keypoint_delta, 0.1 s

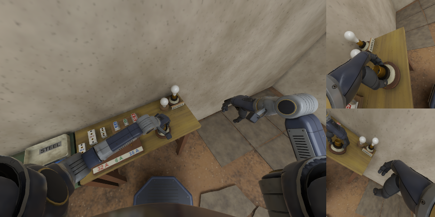R 308 495 305, 0 100 0, -42 0 91, 50, tips 15 14 124, 24 79 125, 6 79 126, -10 40 66, -21 39 60. L 2 688 332, 0 100 0, -57 0 -82, 45, tips 14 -15 124, 23 -74 125, 6 -75 125, -9 -40 59, -21 -39 54. Base. Head 0 55. Camera 737, 0 82 57, 100 0 0

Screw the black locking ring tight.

R500500500498500505502500496t500500500i500500500m500500500r500501499l501500499 L500501499496499526505499475t502482498i499508499m499509498r499499499l500500499 B500500500 E501500
